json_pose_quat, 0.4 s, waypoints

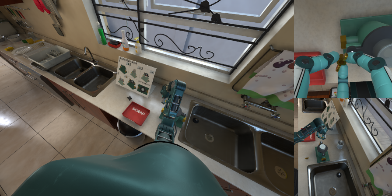R 563 75 171, 0 0 -100, -65 -76 0, 12, tips 0 -16 153, 11 6 152, -12 7 152. Base. Camera 98 29 799, 55 24 -80, 40 -92 0
{"arm": {"position": [0.563, 0.075, 0.171], "rotation": [0.000, -0.938, 0.346, 0.001], "gripper": 0.012, "thumb": [0.000, -0.016, 0.153], "index": [0.011, 0.006, 0.152], "middle": [-0.012, 0.007, 0.152]}, "base": [0.000, 0.000, 0.000]}

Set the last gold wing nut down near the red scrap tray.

{"arm": {"position": [0.591, 0.118, 0.113], "rotation": [0.002, -0.935, 0.354, 0.000], "gripper": 0.000, "thumb": [0.000, -0.004, 0.147], "index": [-0.003, -0.002, 0.143], "middle": [0.001, -0.001, 0.144]}}
